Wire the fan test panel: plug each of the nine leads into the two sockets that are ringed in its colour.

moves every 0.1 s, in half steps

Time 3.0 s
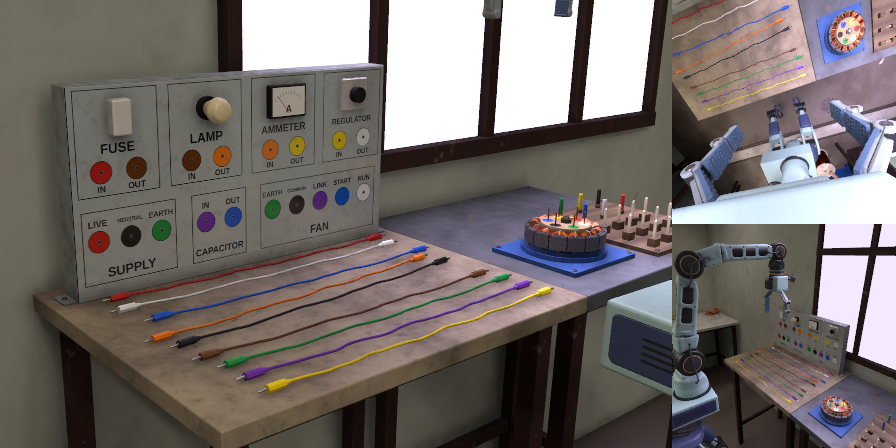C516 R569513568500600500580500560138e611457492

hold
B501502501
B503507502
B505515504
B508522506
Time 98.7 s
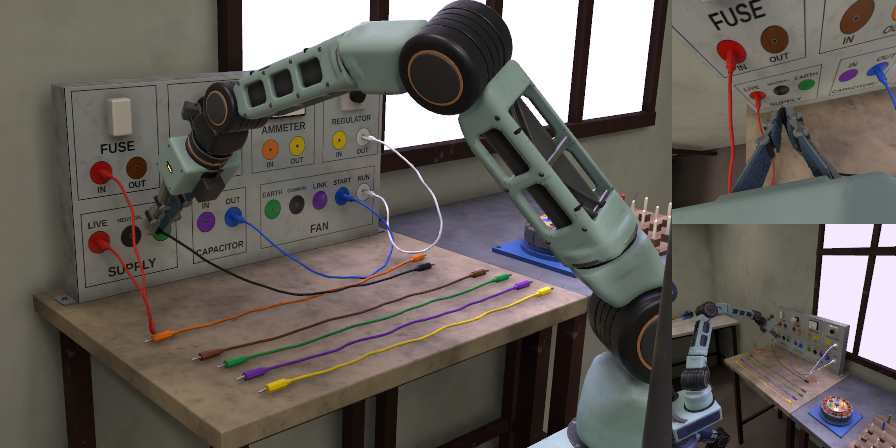C516 R434590566451571551572500570011e531519472

R464540532
R475534527
R489522518501500502500
R494512508
hold
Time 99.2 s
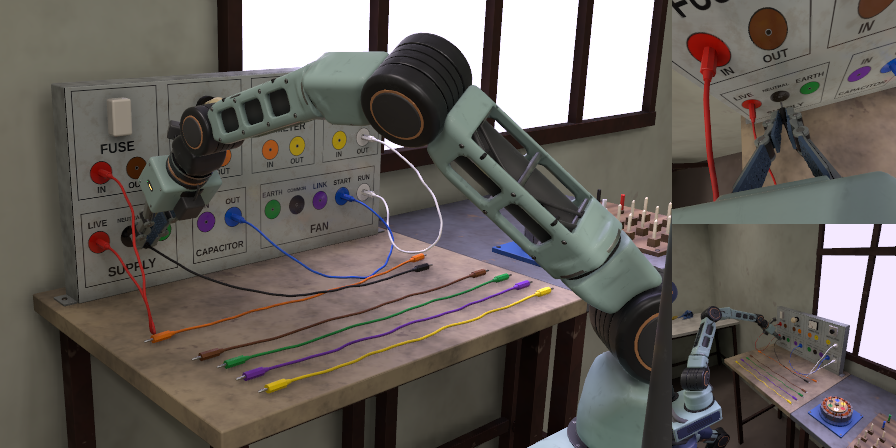C516 R428598571454570554576500565011e522528474

hold
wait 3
R499498502500502500500
R497496505
R495496506500502500500
R496498507
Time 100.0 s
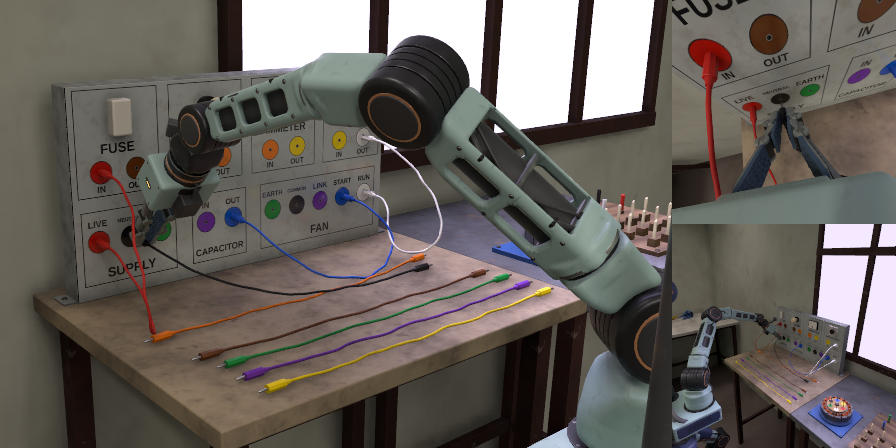C516 R427598572454570555577500564011e521529474

R494500508
R492500509
R492500509
R494500506
R492498509
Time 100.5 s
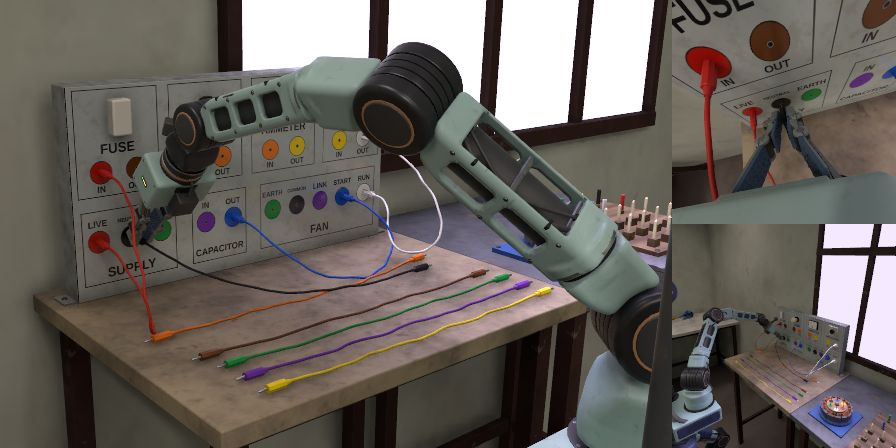C516 R426598574455570555577500564011e520531476

R491498511
R490500514
R491500511
R488500514
R486500517
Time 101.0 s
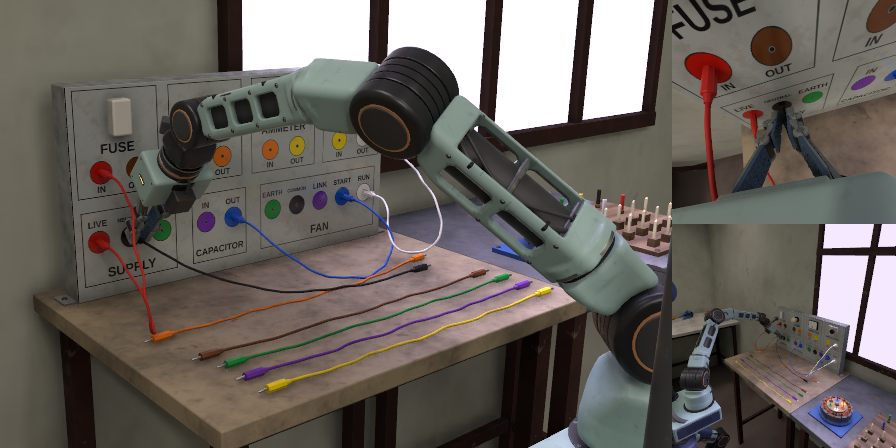C516 R425597575455571554577500564011e519532478

R485500519
R484500522
R486500517
hold
R486500517
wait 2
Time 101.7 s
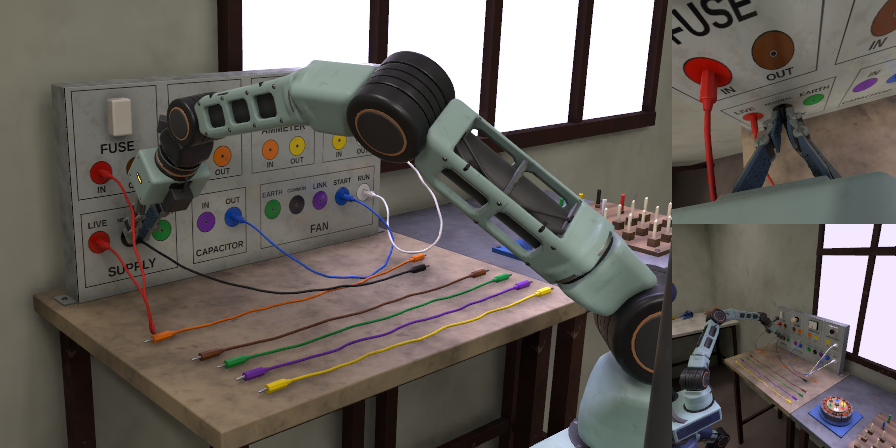C516 R424598576456572554577500564011e518533479

R494500508
R502500499
R504500499
hold
hold
R502500499500500500513
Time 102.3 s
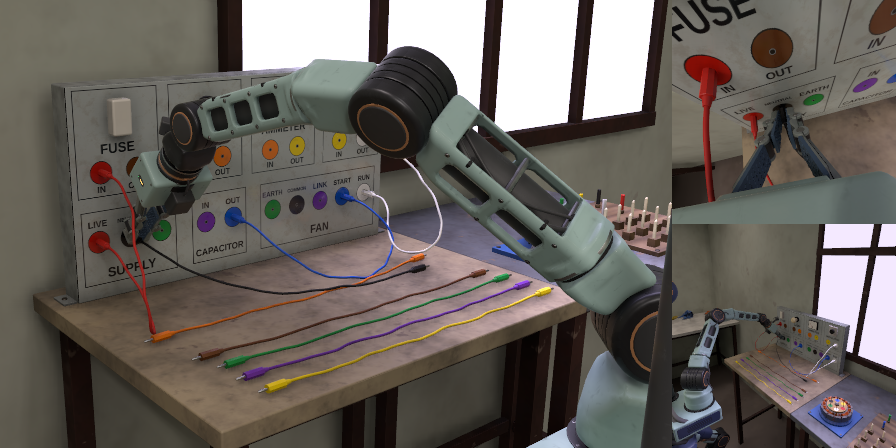C516 R424598576454570555577500564011e519532478

hold
hold
hold
hold
R501496498
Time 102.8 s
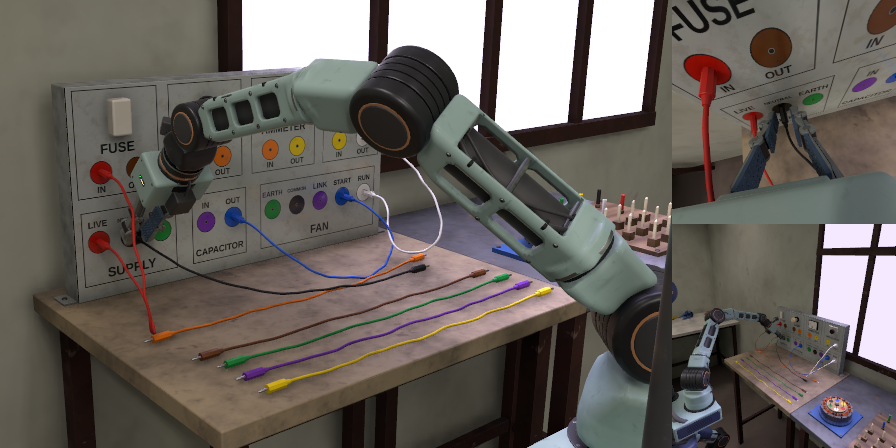C516 R424598576454570555577500564024e519532478

R506490492
R512480486
R518472478
R527458467
R534450460e533464457
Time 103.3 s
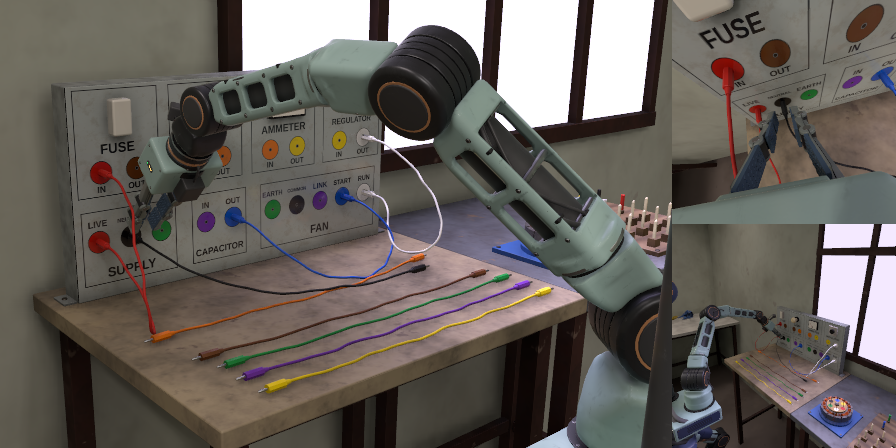C516 R429590569454570555577500564024e524526473

R529456466e529472464
R518472478
R510486491
hold
hold
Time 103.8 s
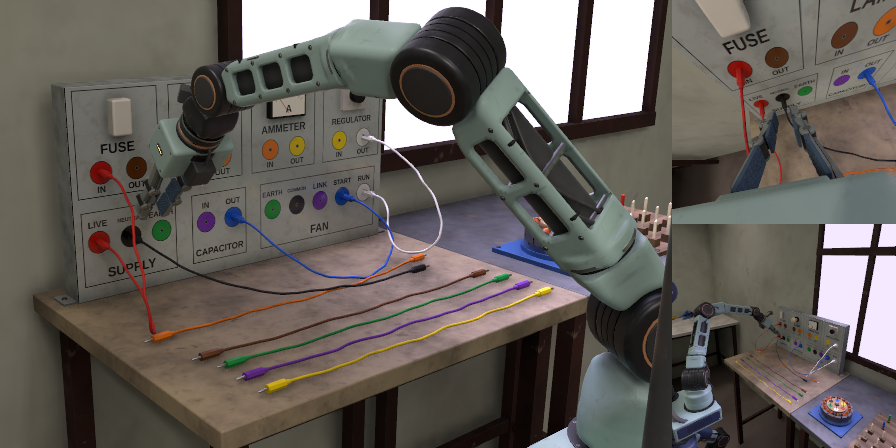C516 R433584565454570555577500564024e529521467

hold
R504490493500500500476
R515482487500502500500
R538486495500512500500
R560498511499522498500
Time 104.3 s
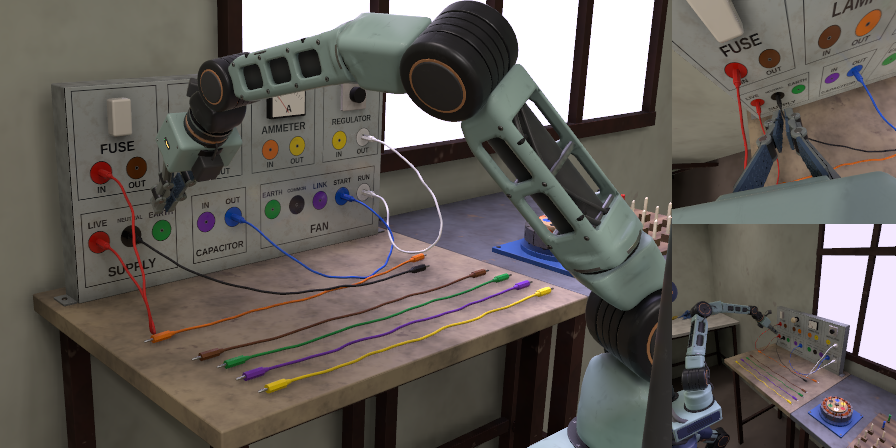C516 R439582564457570557581500559000e531519464

R575508521499530498500
R586514528499536498500
R591518531500538500500
R592518535500538500500
R590516535499538498500
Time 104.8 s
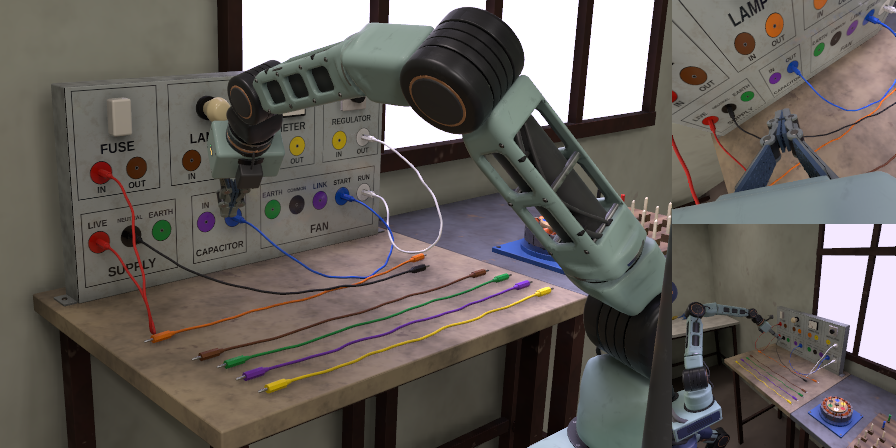C516 R462585572478570568595501530000e531521456

R588516534499538498500e472530477
R590518533499538498500
R588518534499538498500
R590518535501538498500
R590516533501538498500
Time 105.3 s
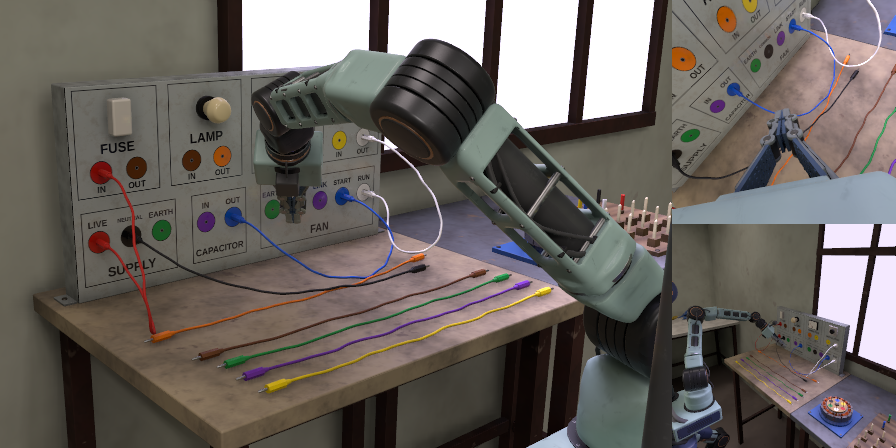C516 R487590581503570571600500495000e524528453

R590516533499538498500
R588518534500538500500
R586520534500536500500
R588520534499536498500
R588522534499536498500
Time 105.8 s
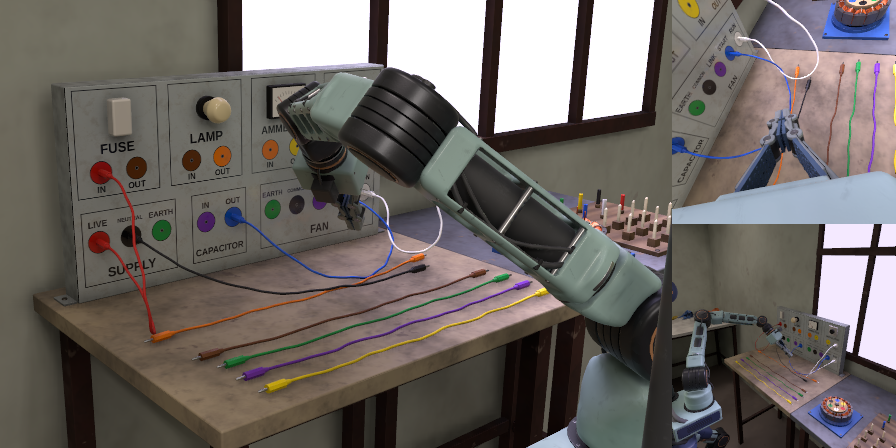C516 R511595590527571565592500461000e516535459

R587524532500538500500
R587528532500538500500
R586530534500538500500
R579534534500536500500e475542562
R576536535500534500500e478544565
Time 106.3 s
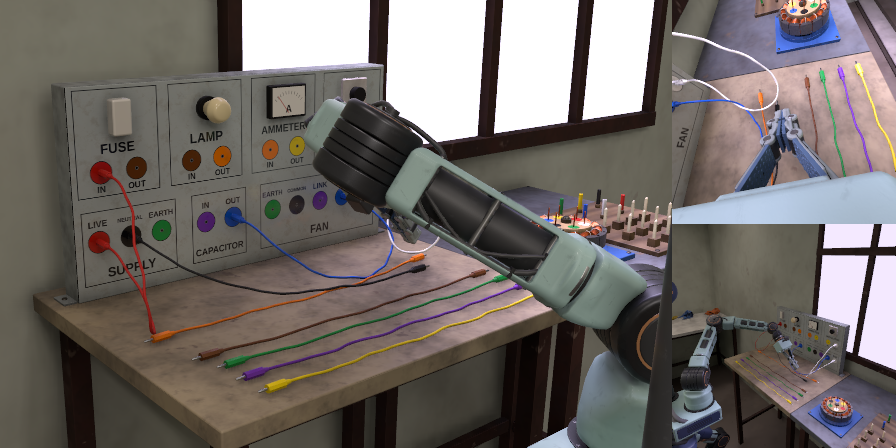C516 R534603599548571552573500432000e510545474

R559534530500528500500
R541528523500518500500
R519518515500508500500
R509508510
R503504503
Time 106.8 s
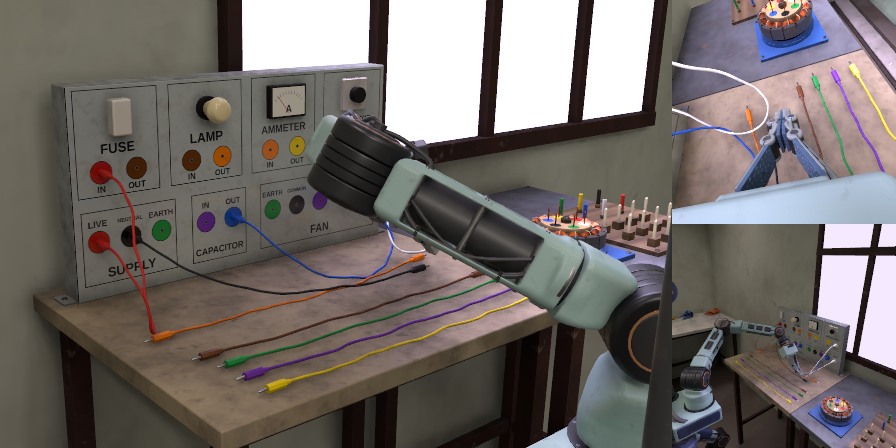C516 R542609604554571546565500424000e508551484

hold
hold
hold
hold
R500510500
R498520501
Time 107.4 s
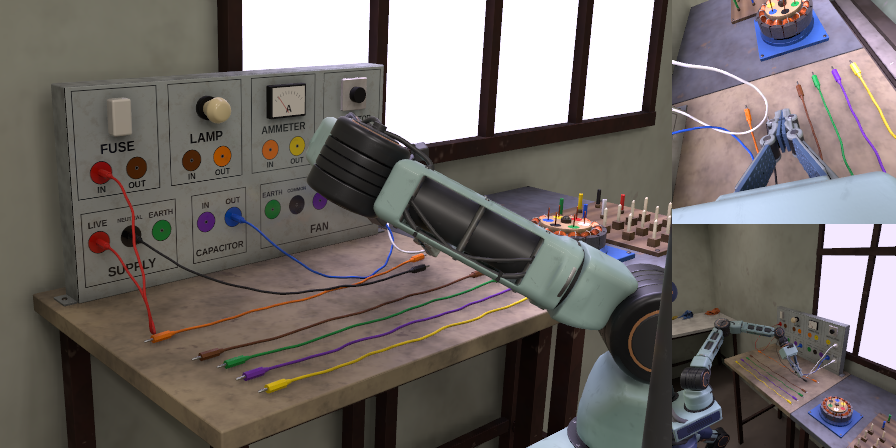C516 R542610604554571546565500424000e508551484

R494530506501502498500
R485532513502504499500
R474522525500502500500
R471506534
R477500528
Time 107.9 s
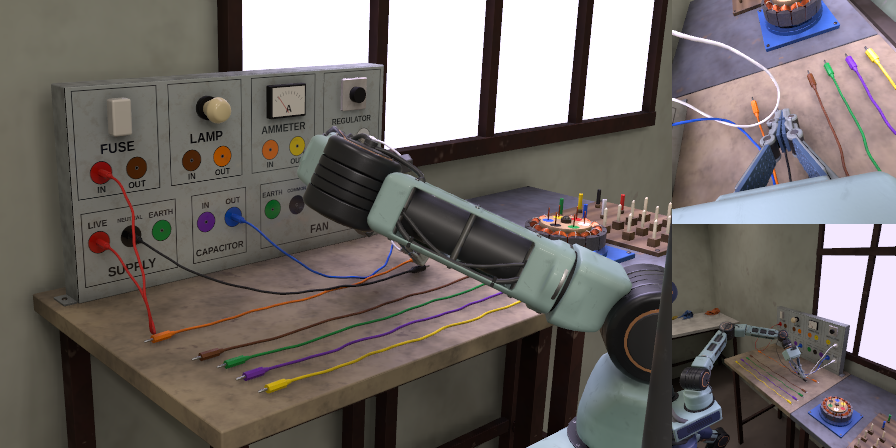C516 R537615610555570545564500423000e506557490

R486500517
hold
R499500502
hold
hold
R500500500500500500523
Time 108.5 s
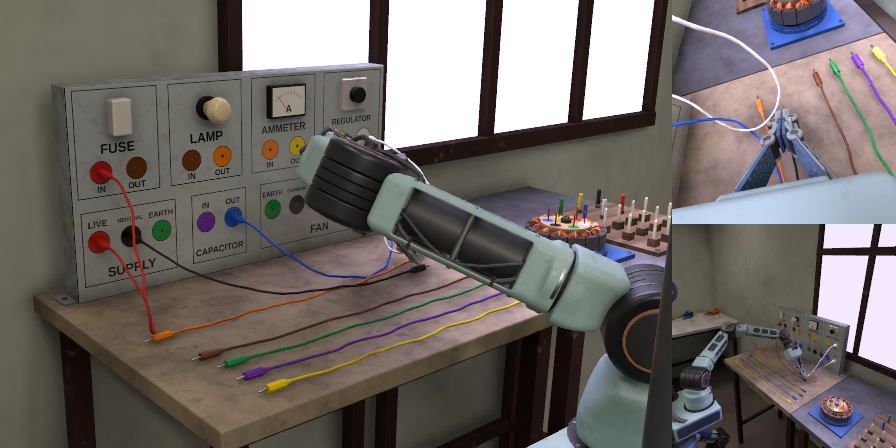C516 R536616611555570545564500423000e506558492

hold
hold
hold
hold
hold
R500502500
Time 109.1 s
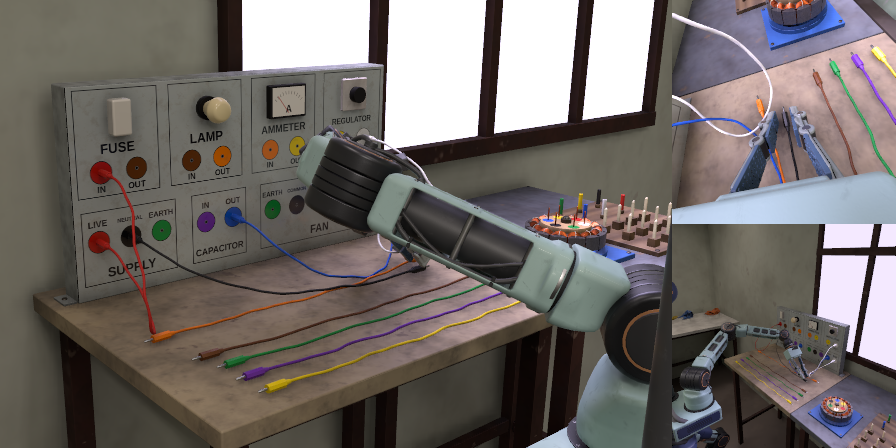C516 R535616611555570545564500423023e506558492

R500508500501500502500
R500514500
R498518501
R498516501
R500510500
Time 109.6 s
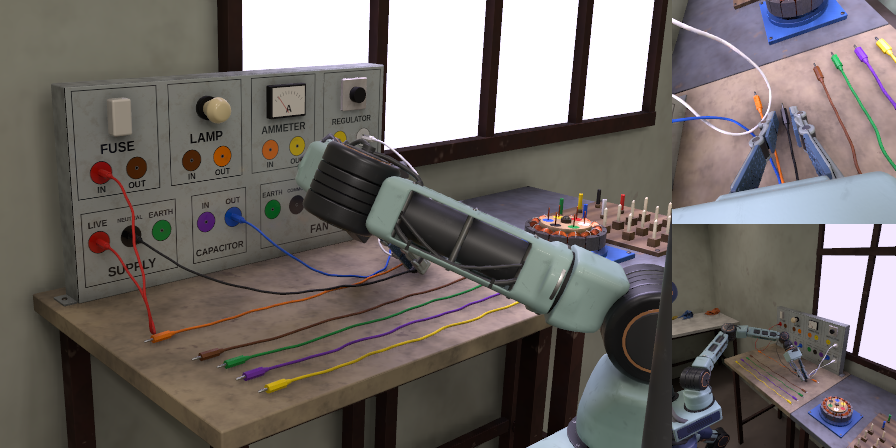C516 R535619611554571545564500423023e506559492

R500506500
hold
hold
R500504500500500500477
hold
hold
